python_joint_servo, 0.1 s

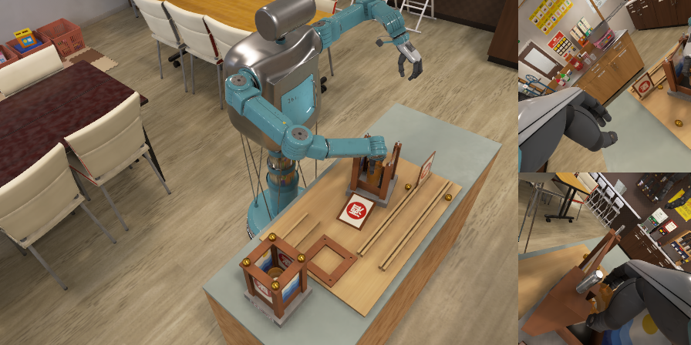R joints 81 10 -96 63 115 -55 -62, 486 35 944, 0 0 -100, -21 98 0, 54, tips 15 11 125, 21 80 125, 4 80 126. L joints 103 89 -83 132 75 -74 45, 400 360 1154, 0 0 -100, -100 0 0, 20, tips 15 -29 124, 21 -64 125, 4 -64 125. Torso joints 380. Base. Camera 978 -998 2101, -52 45 -73, 72 69 -10
right.servo_j([1.413, 0.179, -1.672, 1.091, 2.006, -0.957, -1.090])
right.gripper.move(0.054)
right.move_thumb(0.015, 0.011, 0.125)
right.move_index(0.021, 0.080, 0.125)
right.move_middle(0.004, 0.080, 0.126)
left.servo_j([1.790, 1.561, -1.441, 2.299, 1.311, -1.294, 0.778])
left.gripper.move(0.020)
left.move_thumb(0.015, -0.029, 0.124)
left.move_index(0.021, -0.064, 0.125)
left.move_middle(0.004, -0.064, 0.125)
torso.move(0.380)
base.move(0.000, 0.000, 0.000)

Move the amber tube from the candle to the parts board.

right.gripper.move(0.046)
right.move_thumb(0.015, 0.014, 0.125)
right.move_index(0.021, 0.076, 0.125)
right.move_middle(0.004, 0.075, 0.126)
left.move_middle(0.004, -0.065, 0.125)
